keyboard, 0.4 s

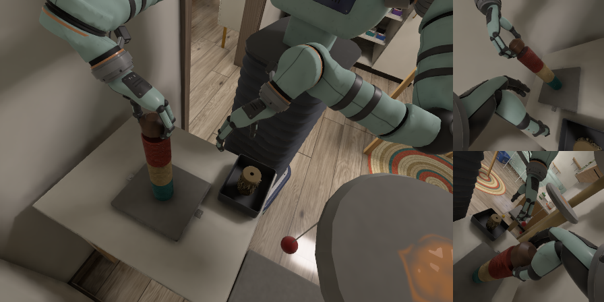R -94 358 319, 0 100 0, 90 0 -43, 45, tips 13 10 104, 18 68 105, 3 67 105. L 82 400 341, 0 100 0, 89 0 46, 72, tips 13 4 104, 18 -81 105, 3 -81 105. Base. Camera 672, 12 79 60, 99 -15 0

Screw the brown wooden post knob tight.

R> f5 e6 x15 thumb 1 1 0 middle 0 0 -1
